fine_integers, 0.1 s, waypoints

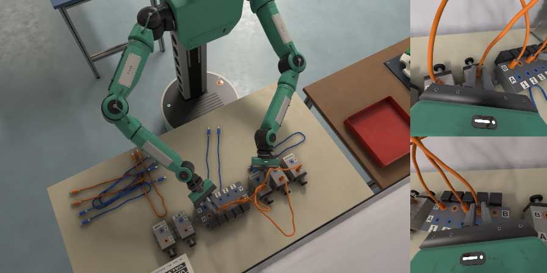R 827 -339 74, 83 25 -50, 28 -96 -1, 13. L 834 -105 72, 77 -40 -50, -46 -89 1, 13. Base. Camera 1055 -502 1389, -38 19 -91, 46 89 -1
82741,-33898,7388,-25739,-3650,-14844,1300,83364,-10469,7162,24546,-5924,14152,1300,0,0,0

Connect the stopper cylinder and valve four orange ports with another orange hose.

82734,-33928,5843,-25827,-3657,-14728,24,83274,-10469,5527,24628,-5924,13995,63,-2,24,-1
